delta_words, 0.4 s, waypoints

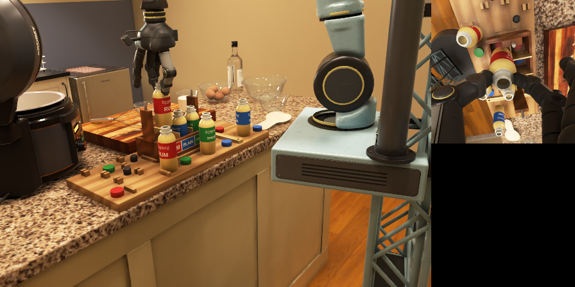R -170 219 1101, -2 100 4, -58 -4 81, 26, tips 0 -26 175, 30 94 176, 0 23 177, -30 95 176. Camera 470, -2 34 94, 100 5 0

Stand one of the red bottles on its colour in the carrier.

R right 1 down 39 near 1 tipaway 0 close 15t500519493i500500500m500471488r500500500
